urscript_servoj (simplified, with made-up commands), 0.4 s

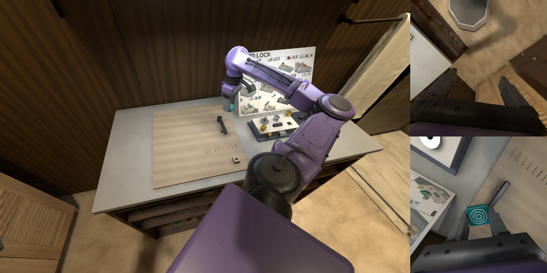R joints 85 106 104 102 -46 -121 36, 350 -583 107, 1 -1 -100, -3 100 -1, 43. L joints 148 49 57 115 93 109 -160, 408 190 229, 0 0 -100, 0 100 0, 94. Torso joints 698. Base. Head -53 49. Camera 97 -62 550, 39 -52 -76, -80 -60 0
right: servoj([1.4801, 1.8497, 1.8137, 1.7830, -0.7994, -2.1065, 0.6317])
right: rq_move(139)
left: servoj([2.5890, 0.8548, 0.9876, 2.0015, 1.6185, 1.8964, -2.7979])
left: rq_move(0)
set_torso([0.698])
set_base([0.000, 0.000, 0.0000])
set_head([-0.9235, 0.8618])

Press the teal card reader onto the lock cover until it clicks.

right: servoj([1.6299, 2.1893, 1.7228, 1.8202, -0.7684, -2.2110, -0.0089])
right: rq_move(166)
left: servoj([2.5879, 0.8547, 0.9878, 2.0020, 1.6181, 1.8945, -2.7964])
set_base([0.000, 0.000, 0.0002])
